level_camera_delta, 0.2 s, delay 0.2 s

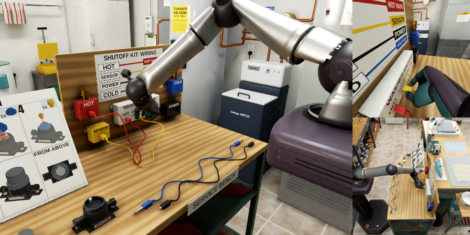R -138 369 934, -46 78 43, 70 2 72, 2, tips 15 35 123, 16 60 125, 7 45 63, -10 43 56, -22 42 51. Base. Camera 467, 1 37 93, 100 -2 0

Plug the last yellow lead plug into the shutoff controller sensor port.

R491500503500498501498t503527488i505471486r500500500l500500500 B500500500
